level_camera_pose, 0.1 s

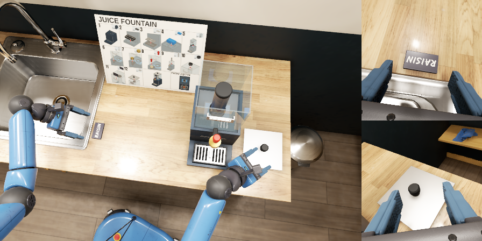R 260 875 142, 73 50 46, 53 0 -85, 64. L -415 931 291, 66 74 -9, -14 0 -99, 88. Base. Camera 992, -2 95 32, 100 2 0
R565719286573550546553500415064 L396733323566574491486500401088 B500500500

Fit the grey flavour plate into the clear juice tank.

L399735322566574491486500401088
